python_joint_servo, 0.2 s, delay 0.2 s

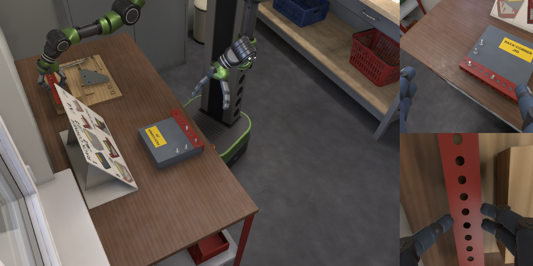R joints 8 45 50 -12 -57 -162, 774 -340 68, -1 0 -100, -92 40 1, 34, tips 0 -25 144, 12 26 146, -12 26 146. L joints 28 3 134 49 -108 80, 512 337 214, 62 16 -77, 12 -99 -11, 126, tips 0 75 145, 12 -74 147, -12 -74 147. Torso joints 619. Base. Camera 1417 951 1229, -54 -39 -74, -62 78 4
right.servo_j([0.144, 0.780, 0.881, -0.202, -0.998, -2.824])
right.gripper.move(0.034)
right.move_thumb(0.000, -0.025, 0.144)
right.move_index(0.012, 0.026, 0.146)
right.move_middle(-0.012, 0.026, 0.146)
left.servo_j([0.492, 0.052, 2.342, 0.849, -1.886, 1.402])
left.gripper.move(0.126)
left.move_thumb(0.000, 0.075, 0.145)
left.move_index(0.012, -0.074, 0.147)
left.move_middle(-0.012, -0.074, 0.147)
torso.move(0.619)
base.move(0.000, 0.000, 0.000)

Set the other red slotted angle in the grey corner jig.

right.servo_j([0.142, 0.772, 0.992, -0.191, -1.100, -2.846])
right.gripper.move(0.019)
right.move_thumb(0.000, -0.008, 0.138)
right.move_index(0.012, 0.010, 0.142)
right.move_middle(-0.012, 0.010, 0.142)
left.servo_j([0.493, 0.051, 2.342, 0.850, -1.885, 1.401])
